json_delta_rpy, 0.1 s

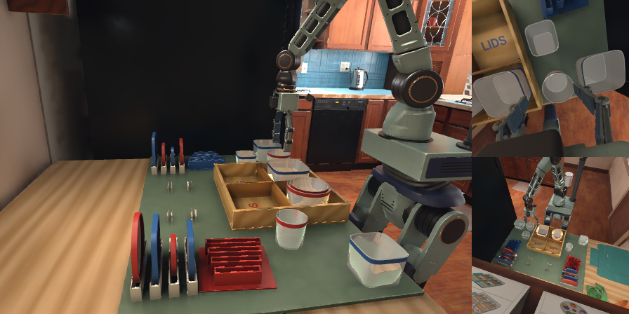R 346 -206 114, 0 1 -100, 0 -100 -1, 108. Base. Camera 718 786 408, -20 -93 -32, -98 19 4

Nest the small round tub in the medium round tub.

{"arm": {"position": {"x": 0.3, "y": -4.7, "z": -0.1}}}
